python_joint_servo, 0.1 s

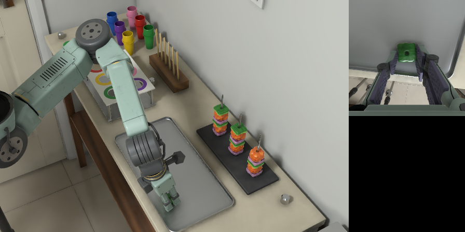R joints -37 107 91 129 90 83 -110, 612 -157 28, 23 8 -97, 31 -95 0, 34. Torso joints 604. Base. Camera 421 -857 1049, 21 68 -70, 95 -30 -1
arm.servo_j([-0.646, 1.873, 1.585, 2.243, 1.572, 1.456, -1.919])
arm.gripper.move(0.034)
torso.move(0.604)
base.move(0.000, 0.000, 0.000)

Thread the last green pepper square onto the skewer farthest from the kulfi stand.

arm.servo_j([-0.650, 1.879, 1.573, 2.240, 1.560, 1.461, -1.913])
arm.gripper.move(0.031)
